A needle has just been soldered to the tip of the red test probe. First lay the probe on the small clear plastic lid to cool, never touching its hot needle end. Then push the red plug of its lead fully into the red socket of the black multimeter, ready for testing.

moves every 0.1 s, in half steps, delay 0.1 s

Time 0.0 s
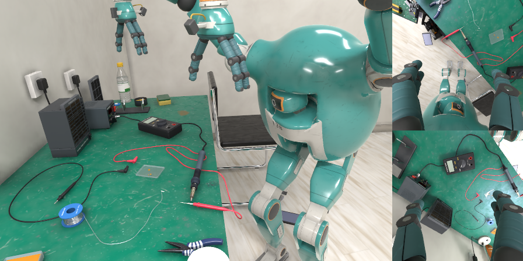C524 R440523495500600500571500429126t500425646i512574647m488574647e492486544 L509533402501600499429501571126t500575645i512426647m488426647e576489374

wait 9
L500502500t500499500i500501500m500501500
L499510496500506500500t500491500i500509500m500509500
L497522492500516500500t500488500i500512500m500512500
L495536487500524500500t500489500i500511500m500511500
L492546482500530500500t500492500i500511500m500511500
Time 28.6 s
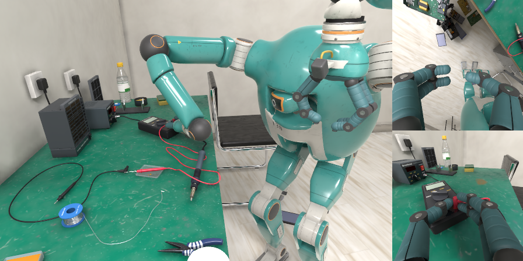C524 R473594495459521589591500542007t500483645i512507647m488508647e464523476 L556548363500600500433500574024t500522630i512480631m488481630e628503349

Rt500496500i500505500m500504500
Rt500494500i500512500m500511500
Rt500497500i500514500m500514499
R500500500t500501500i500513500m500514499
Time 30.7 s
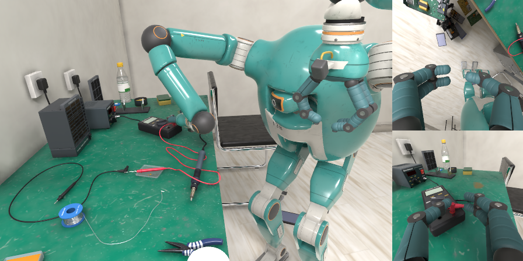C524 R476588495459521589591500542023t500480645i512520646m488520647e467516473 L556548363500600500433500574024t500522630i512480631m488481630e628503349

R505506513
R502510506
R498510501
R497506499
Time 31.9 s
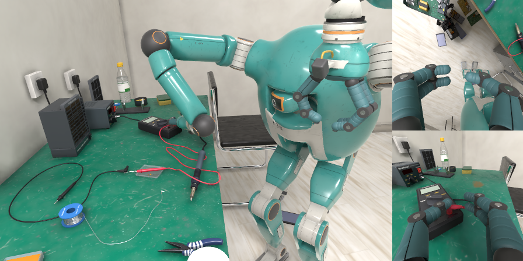C524 R476592498459520589591500542022t500481645i512520646m488521647e466520474 L556548363500600500433500574024t500522630i512480631m488481630e628503349

R498524501t500497501
R498526501
R499524503
hold
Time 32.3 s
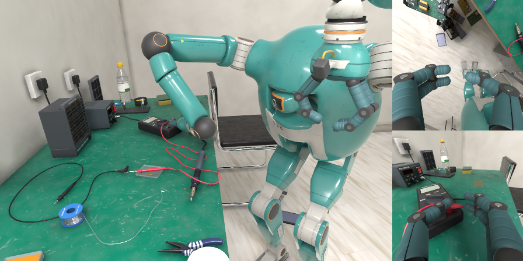C524 R476593498458519589591501542023t500480645i512520646m488520646e466522472 L557548363500600500433500574024t500522630i512480631m488481630e628503349

Rm500498500
hold
R496522501t500493501i500505500m500503500
R496510501t500483500i500513500m500514500
R496498501t500477500i500515500m500520500
R496486501t500476500m500522500
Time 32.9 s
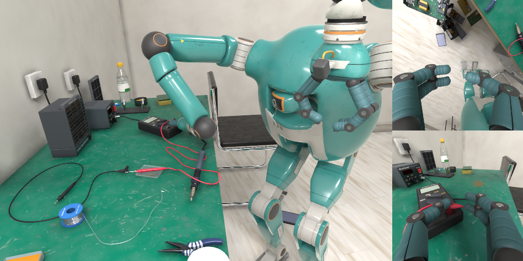C524 R476593498458520589591501542027t500478645i512524647m488520646e466521473 L557548363500600500433500574024t500522630i512480631m488481630e628503349

R497476497t500478500m500517499
R500466494t500498500m500504500
R502462489t500507500m500496500
R505452477t500509501m500494501
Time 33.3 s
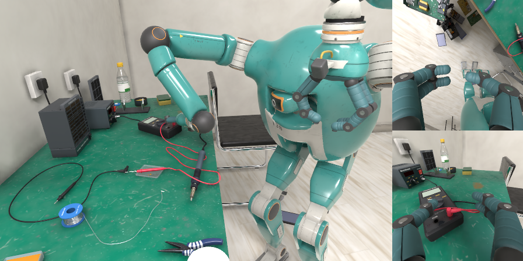C524 R476588497459521589591500542067t500454645i512535647m488542646e466516475 L556548363500600500433500574024t500522630i512480631m488481630e628503349

R505442465e519452494
R507436459e530438483
R507436459t500501500m500499500e534442482
R506448468503500501500e526456489
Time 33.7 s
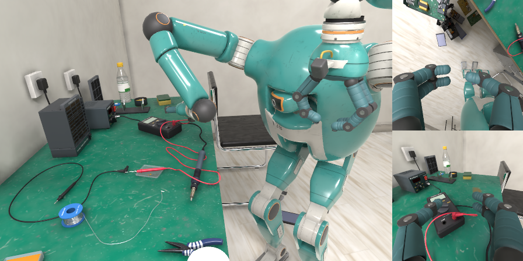C524 R477576491459522589591500542056t500463646i512535647m488536647e470506474 L556548363500600500433500574024t500522630i512480631m488481630e628503349

R503464478e517470494
R502482487e511484494
R501494496
hold
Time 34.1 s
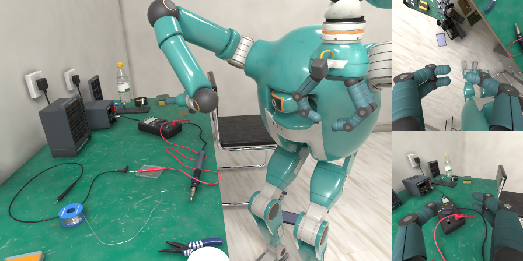C524 R479567485459521589591500542055t500463646i512535647m488536647e475498473 L556548363500600500433500574024t500522630i512480631m488481630e628503349

hold
hold
hold
hold
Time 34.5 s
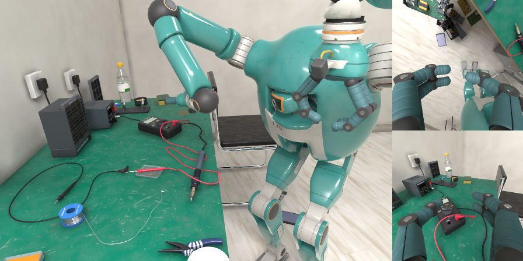C524 R479567485459521589591500542055t500463646i512535647m488536647e475498473 L556548363500600500433500574024t500522630i512480631m488481630e628503349

hold
hold
hold
hold
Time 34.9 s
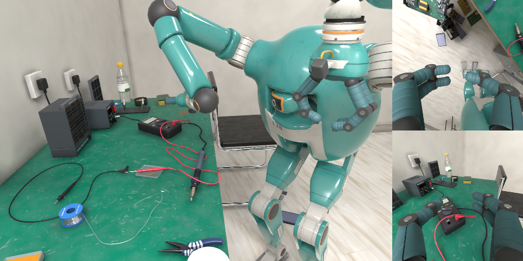C524 R479567485459521589591500542055t500463646i512535647m488536647e475498473 L556548363500600500433500574024t500522630i512480631m488481630e628503349

done
